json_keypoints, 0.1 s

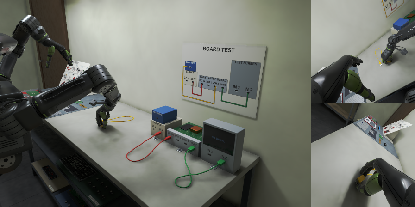R 482 14 15, -4 2 -100, 4 100 1, 30, tips 15 24 124, 24 70 126, 6 69 125, -10 40 66, -22 39 59. L 332 134 359, 0 0 -100, -100 0 0, 96, tips 15 12 123, 21 -106 124, 4 -106 125, -13 -107 122, -28 -104 102. Base. Camera -61 -1048 521, 63 71 -31, 75 -67 0
{"right": {"points": [487.3, 12.5, 134.9, 481.5, -10.6, 14.7, 483.3, 39.4, 15.4], "thumb": [14.7, 24.2, 124.4], "index": [23.5, 69.6, 125.5], "middle": [6.2, 68.7, 125.2], "ring": [-10.1, 40.0, 66.1], "little": [-21.6, 38.7, 59.4]}, "left": {"points": [332.3, 133.6, 479.2, 274.2, 133.7, 359.3, 390.2, 133.7, 359.2], "thumb": [15.0, 12.0, 123.1], "index": [21.1, -105.6, 124.2], "middle": [4.0, -106.2, 125.3], "ring": [-12.6, -106.9, 121.5], "little": [-28.2, -104.4, 102.2]}, "base": [0.0, 0.0, 0.000]}

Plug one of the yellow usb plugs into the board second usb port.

{"right": {"points": [487.3, 11.7, 132.7, 481.2, -11.5, 12.5, 483.2, 38.2, 13.2], "thumb": [14.5, 23.8, 124.5], "middle": [5.7, 68.5, 125.5], "ring": [-10.3, 40.1, 65.8], "little": [-21.0, 39.0, 58.8]}, "left": {"points": [332.8, 133.5, 479.0, 274.6, 133.7, 359.1, 390.6, 133.7, 358.8]}}
